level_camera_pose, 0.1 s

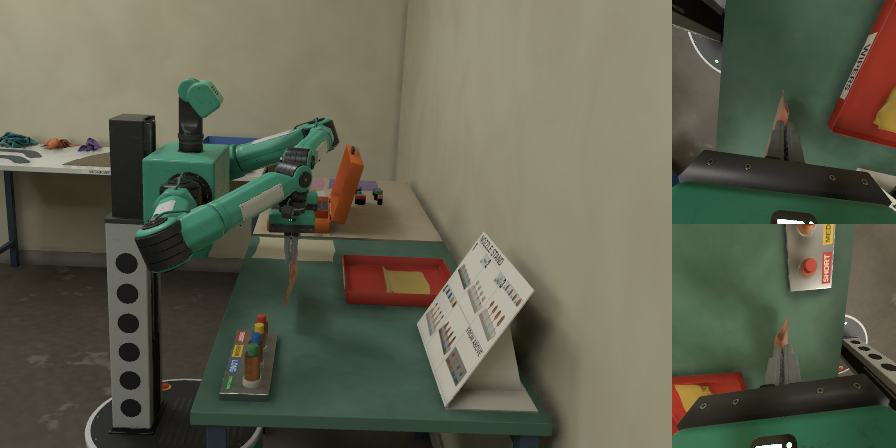R -88 531 1622, 0 100 0, -99 0 -12, 3. L -86 529 1836, 0 100 0, 99 0 11, 2. Base. Camera 713, 1 26 97, 100 -5 0
R478633656500600500401500488003 L478632709500600500599500511002 B500500500

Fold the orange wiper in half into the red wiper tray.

R481631657500600500401500489005 L482630711501600501599499511000
